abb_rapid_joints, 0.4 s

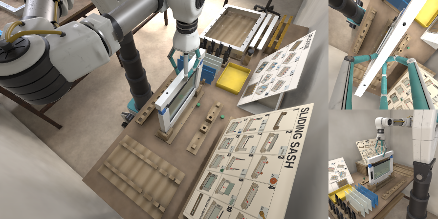R joints 87 50 -89 134 87 -90 86, 432 -137 1111, 1 1 -100, 100 -4 1, 18, tips 0 -25 199, 6 8 196, -7 8 196. Torso joints 527. Base. Camera 610 -531 1590, -31 40 -86, 86 51 -7
MoveAbsJ [86.6,50.3,-88.8,134.2,86.8,-90.2,86.4], vmax, fine, tool0;
g_MoveTo 17.8;
Set_thumb [0.0,-24.6,199.4];
Set_index [6.3,8.2,196.3];
Set_middle [-7.5,7.9,196.1];
Set_torso [526.9];
Set_base [0.0,0.0,0.0];

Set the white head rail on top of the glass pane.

MoveAbsJ [86.0,50.3,-89.0,134.1,86.3,-89.6,86.3], vmax, fine, tool0;
g_MoveTo 2.9;
Set_thumb [0.0,4.4,189.5];
Set_index [5.3,-10.8,192.3];
Set_middle [-5.1,-9.6,192.0];
Set_base [-0.1,-0.2,0.0];
